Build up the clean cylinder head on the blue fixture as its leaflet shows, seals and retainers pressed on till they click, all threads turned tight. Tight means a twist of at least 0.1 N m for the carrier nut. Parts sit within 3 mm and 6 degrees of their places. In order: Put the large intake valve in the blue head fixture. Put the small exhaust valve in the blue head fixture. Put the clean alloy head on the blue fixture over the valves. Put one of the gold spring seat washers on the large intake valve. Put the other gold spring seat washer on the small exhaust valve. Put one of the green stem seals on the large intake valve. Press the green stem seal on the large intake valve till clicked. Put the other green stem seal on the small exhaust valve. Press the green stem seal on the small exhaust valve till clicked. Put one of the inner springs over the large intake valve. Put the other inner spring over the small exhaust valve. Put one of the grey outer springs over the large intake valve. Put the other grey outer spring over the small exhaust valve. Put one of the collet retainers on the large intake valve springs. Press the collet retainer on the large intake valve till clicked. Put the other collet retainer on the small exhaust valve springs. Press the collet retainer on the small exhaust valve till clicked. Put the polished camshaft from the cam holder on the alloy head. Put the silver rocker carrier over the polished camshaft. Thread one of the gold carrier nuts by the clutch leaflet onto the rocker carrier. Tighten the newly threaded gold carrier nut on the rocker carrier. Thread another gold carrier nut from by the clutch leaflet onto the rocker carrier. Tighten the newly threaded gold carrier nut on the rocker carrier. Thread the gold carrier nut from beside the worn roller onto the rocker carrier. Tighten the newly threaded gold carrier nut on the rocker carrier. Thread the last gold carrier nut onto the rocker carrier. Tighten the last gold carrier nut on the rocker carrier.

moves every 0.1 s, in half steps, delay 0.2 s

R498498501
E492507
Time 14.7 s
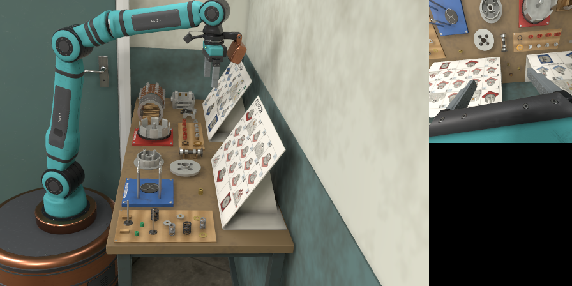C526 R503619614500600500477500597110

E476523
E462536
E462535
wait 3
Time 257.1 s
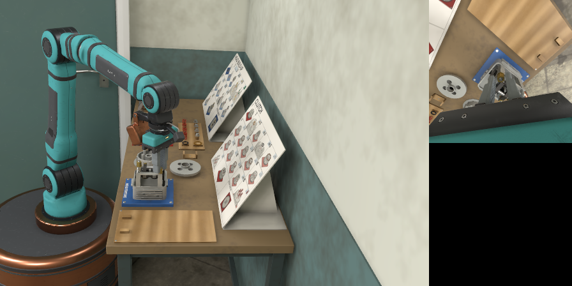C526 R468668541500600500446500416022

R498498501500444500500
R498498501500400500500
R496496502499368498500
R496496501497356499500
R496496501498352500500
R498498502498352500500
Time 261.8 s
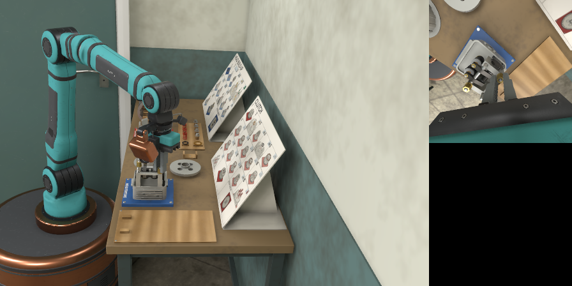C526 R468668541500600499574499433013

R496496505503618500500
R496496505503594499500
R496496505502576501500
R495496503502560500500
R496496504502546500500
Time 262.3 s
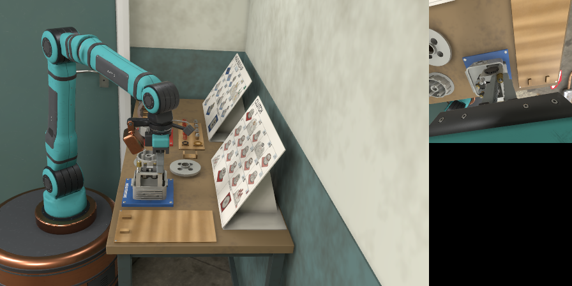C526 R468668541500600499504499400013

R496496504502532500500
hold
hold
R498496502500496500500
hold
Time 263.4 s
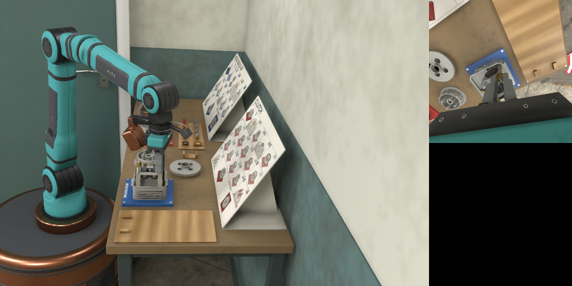C526 R468668541500600500484500401013

R498496502500524500500
R498496500500518500500
hold
hold
hold
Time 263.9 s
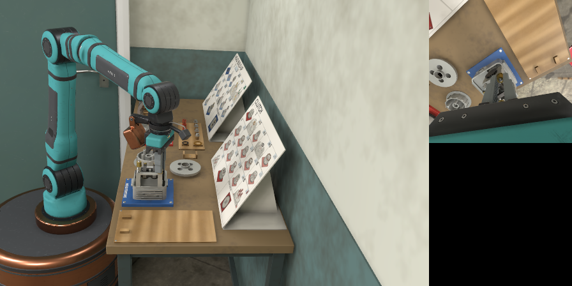C526 R468668541500600500473500404013

R499496502499502498540
R499496502499502498540
R499498502499502498540
R496498501500502500534
hold
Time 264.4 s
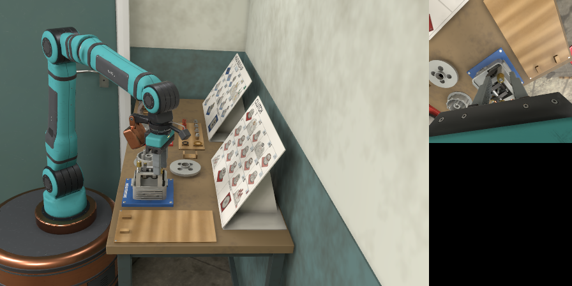C526 R468668541501600500472500404057

hold
R499492502
R499468504
R503440511
R522420539500494500500
R543420575500488500500
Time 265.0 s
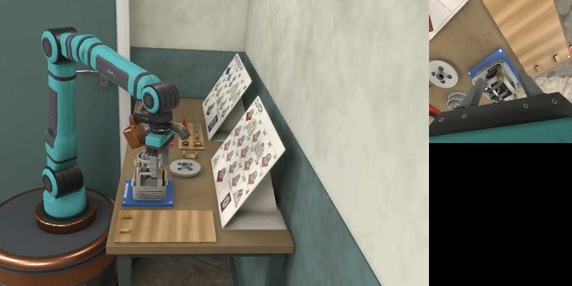C526 R468666541500600500471500404073

R566442610500482500500
R577468632500480500500
R584486642500478500500
R586494645502478500500
R588496645502478498500
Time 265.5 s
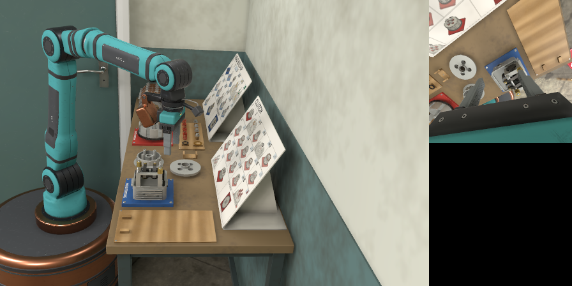C526 R479654558500600499480499402073

R587498645502478498500
R588498645502478498500
R588498647502478500500
R589498647502478500500
R586500648502478500500
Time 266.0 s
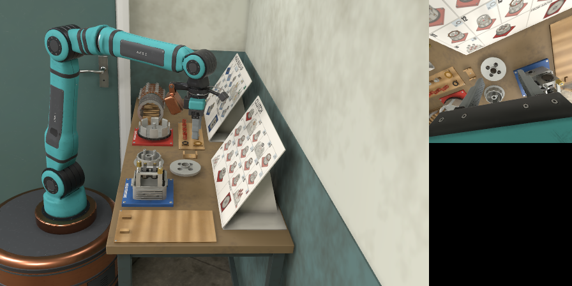C526 R497654587500600499496499400073

R588500646502476498500
R587500645502476498500
R587506644502476498500
R582516641500476500500
R571540620500480500500
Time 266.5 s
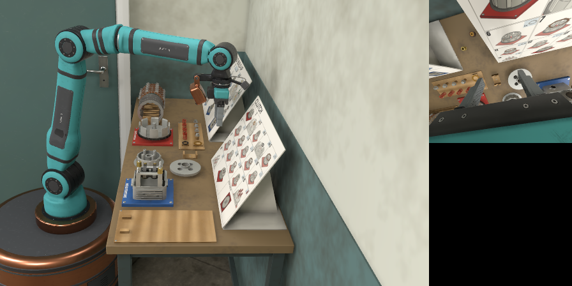C526 R515654616500600500512500401073

R555562594500486500500
R537588562502492498500
R521602537
R508610518
R502608509
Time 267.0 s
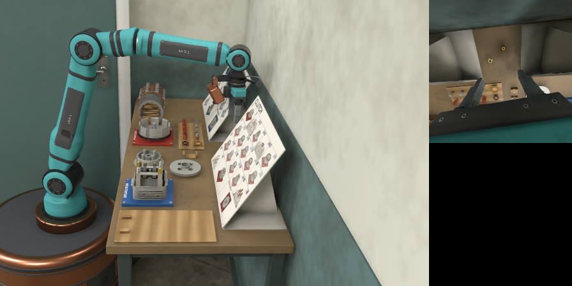C526 R528665637500600499523499403073

R499592504
R498570501
R498540501
R496518501
R498504501
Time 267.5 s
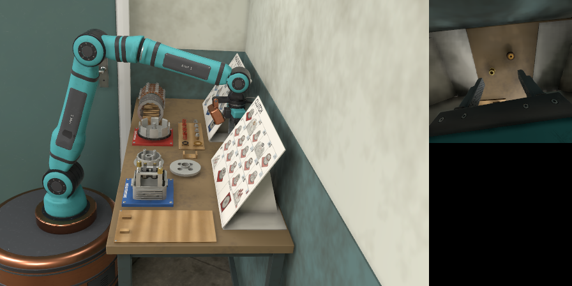C526 R529685638500600500523500403073

hold
hold
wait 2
R498516501
R498536501500502502500
R498550501
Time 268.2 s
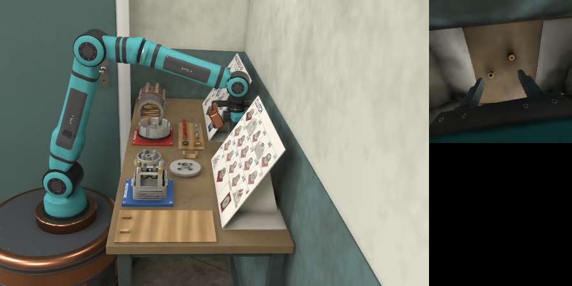C526 R529687638500600500523500403073

R498546500
R498530500
hold
hold
hold
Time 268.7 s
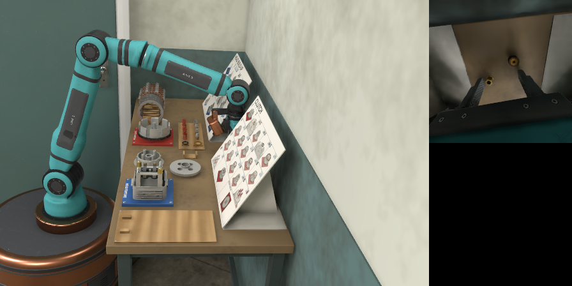C526 R529695638499600500522500402073

hold
R498498502498500500460
R498498502500500500460
R498498502500500500460
R498496502500500498460
R500496502500500498471
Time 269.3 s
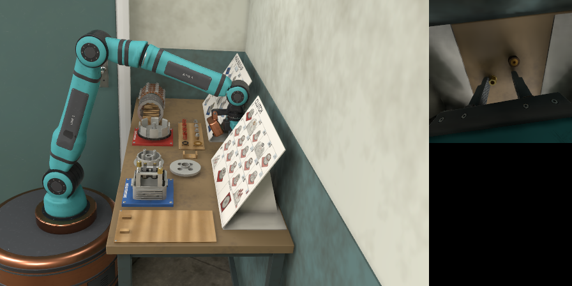C526 R529695638499600500522500402029

hold
R498480502500500500500
R498452502
R498408502
R498368502
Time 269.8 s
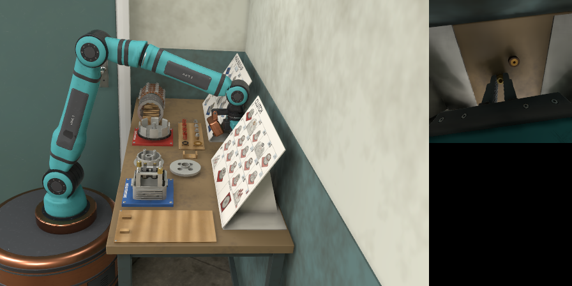C526 R529693638500600500522500402013

R495342495
R485332484
R476352472500484500500
R468390462500454500500
R461432456500426500500
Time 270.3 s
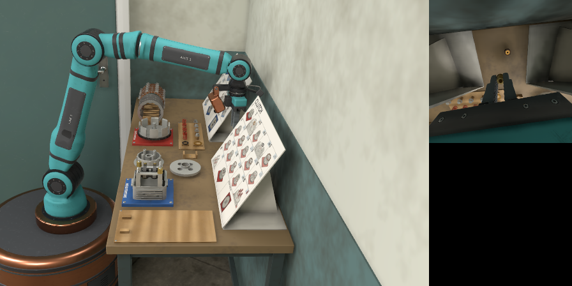C526 R527664636500600500523500403013

R457460449500406500500
R453476444498400499500
R447484437498396499500
R444492432498396499500
R442494431500396500500
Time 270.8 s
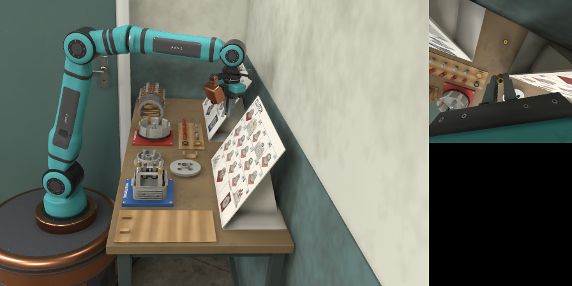C526 R519655626500600500575500434013

R441496431498396501500
R441498430498396501500
R442498430498394501500
R440498430500394500500
R441496429500396500500
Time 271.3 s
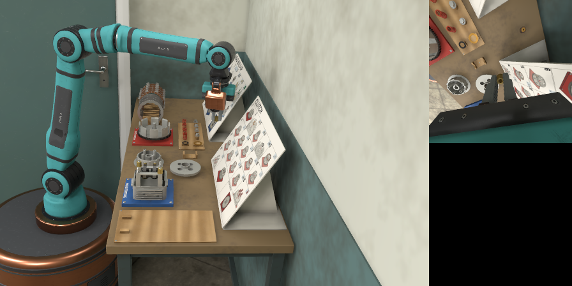C526 R508655611500600500600500501013

R441496429500396498500
R441496429499396497500
R441496429498394499500
R441498430498394499500
R441498431499396501500
